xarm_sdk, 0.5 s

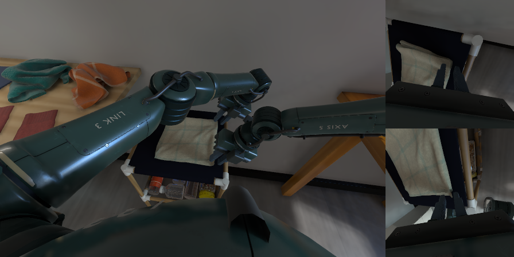R 385 10 658, 0 44 -90, 8 -90 -44, 20. L 569 24 655, 3 44 -90, 9 -90 -43, 20. Base. Head 14 48. Camera 106 19 1103, 65 16 -74, 24 -97 0
right.set_servo_cartesian([385.5, 9.7, 658.1, -154.0, -2.1, 4.4])
right.set_gripper_position(154)
left.set_servo_cartesian([569.0, 24.4, 654.5, -154.3, -3.8, 3.7])
left.set_gripper_position(154)
base.move(0.0, 0.0, 0.0)
head.move(14.0, 48.0)

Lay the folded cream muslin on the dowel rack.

right.set_servo_cartesian([385.3, -0.7, 699.7, -160.8, -2.0, 4.6])
left.set_servo_cartesian([569.8, 14.5, 698.1, -161.1, -3.9, 4.1])
base.move(-0.1, -0.1, 0.0)
